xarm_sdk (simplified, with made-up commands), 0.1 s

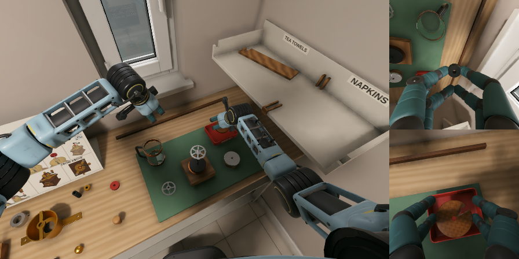R 640 -221 90, 52 7 -85, 12 -99 0, 62, tips 19 -39 131, 19 39 131, -19 40 131, -19 -40 132. L 587 61 278, 40 -13 -91, 80 53 28, 15, tips 19 16 131, 19 -15 131, -19 -6 128, -19 6 128. Base. Camera 129 -12 760, 59 -10 -80, -16 -99 0
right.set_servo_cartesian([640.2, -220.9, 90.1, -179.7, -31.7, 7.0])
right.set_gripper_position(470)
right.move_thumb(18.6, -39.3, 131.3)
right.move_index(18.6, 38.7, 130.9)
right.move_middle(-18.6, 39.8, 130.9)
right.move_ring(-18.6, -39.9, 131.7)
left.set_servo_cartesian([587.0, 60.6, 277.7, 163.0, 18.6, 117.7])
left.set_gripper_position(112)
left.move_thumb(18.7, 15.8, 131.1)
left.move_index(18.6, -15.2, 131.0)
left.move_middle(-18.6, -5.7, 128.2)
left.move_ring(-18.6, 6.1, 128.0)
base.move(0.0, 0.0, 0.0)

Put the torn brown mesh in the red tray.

right.set_servo_cartesian([642.0, -223.6, 88.5, -180.0, -32.0, 7.1])
right.set_gripper_position(473)
right.move_thumb(18.6, -39.4, 131.3)
right.move_index(18.6, 38.9, 130.3)
right.move_middle(-18.6, 32.9, 130.8)
right.move_ring(-18.6, -31.9, 131.3)
left.set_servo_cartesian([586.8, 60.6, 277.8, 163.1, 18.6, 117.7])
left.set_gripper_position(1)
left.move_thumb(18.6, 4.9, 127.6)
left.move_index(19.1, 2.6, 123.3)
left.move_middle(-18.6, 2.6, 124.1)
left.move_ring(-18.6, -2.0, 124.0)
